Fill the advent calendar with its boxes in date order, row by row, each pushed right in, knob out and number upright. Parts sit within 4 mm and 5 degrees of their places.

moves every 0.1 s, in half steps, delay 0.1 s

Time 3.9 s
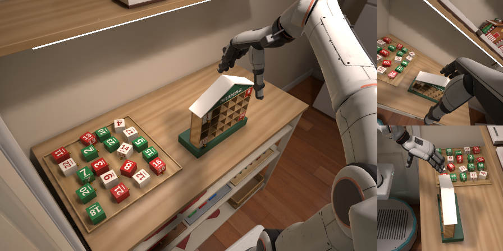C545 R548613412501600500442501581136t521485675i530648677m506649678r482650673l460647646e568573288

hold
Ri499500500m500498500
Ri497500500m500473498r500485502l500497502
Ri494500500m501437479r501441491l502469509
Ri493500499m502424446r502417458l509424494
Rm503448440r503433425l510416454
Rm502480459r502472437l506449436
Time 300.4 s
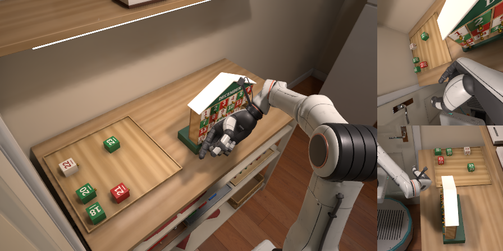C545 R522664375456523413450574545030t521530677i521603678m509561605r486557594l470556585e574586319

R370510433531438526500
R362514447528438529500
R362516461527440530500
R356520472526442532500
R357524478525444534500
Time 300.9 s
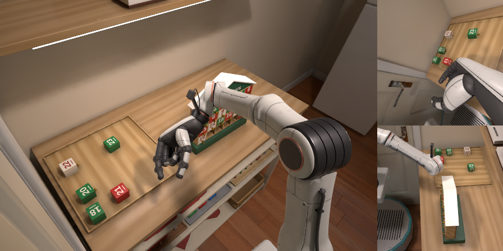C545 R489670361503543410414547520030t521530677i521603678m509561605r486557594l470556585e557592329

R362528481522448534500
R363532483521448536500
R368534483522450537500
R372538481522450537500
R377540478524450538500
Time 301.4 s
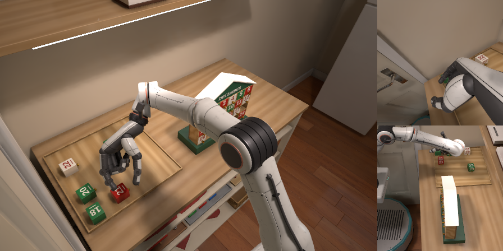C545 R454680358529566431404518477030t521530677i521603678m509561605r486557594l470556585e531610340

R391544479522452537500
R410544480520456533500
R436544482516460525500
R462534487511470518500
R484526491506480512500
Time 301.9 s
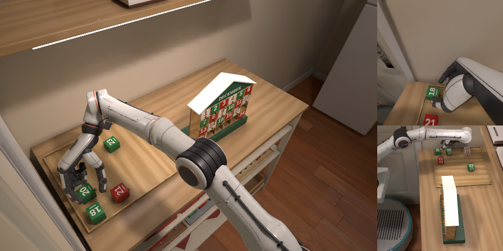C545 R430693355533585459420501439030t521530677i521603678m509561605r486557594l470556585e513631341

R500512497504490505500
R500502500502498501500
hold
R503498500
hold
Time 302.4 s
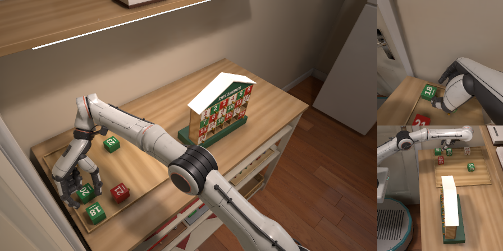C545 R429695354533587463425500434030t521530677i521603678m509561605r486557594l470556585e512632341

R508500496
R510506493
R516510489
R520516487
R516522489
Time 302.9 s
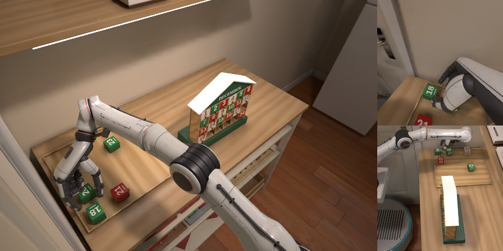C545 R431697353533587462424500435030t521530677i521603678m509561605r486557594l470556585e514628339

R509526494
R504524498
R503520500
R503512500
hold
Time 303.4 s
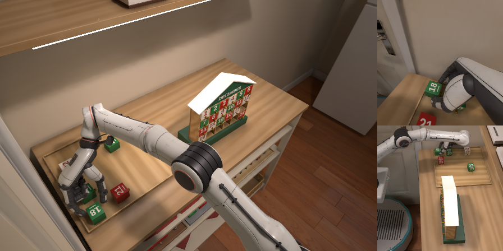C545 R432704352533587463424501435030t521530677i521603678m509561605r486557594l470556585e514628339

hold
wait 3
R504498501
R506498502
hold
hold
